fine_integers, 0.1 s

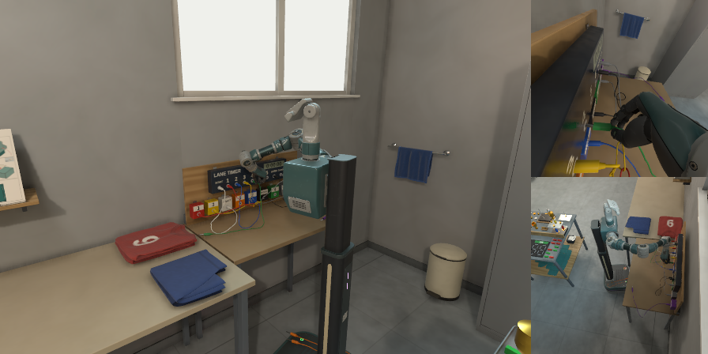R 588 -309 1010, 34 -23 -91, -54 -84 0, 2, tips 15 36 125, 24 52 126, 6 55 126, -10 40 66, -21 39 59. Base. Camera -601 1145 1556, 59 -76 -26, -79 -61 0
58831,-30939,100983,28390,-8270,6087,236,1467,3604,12484,2429,5193,12571,649,5487,12575,-983,4007,6603,-2123,3878,5946,0,0,0

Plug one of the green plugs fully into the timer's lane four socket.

59235,-30964,100999,28394,-8266,6097,0,1483,3684,12476,2400,5113,12571,649,4837,12530,-986,4009,6632,-2098,3884,5908,-4,-1,-1
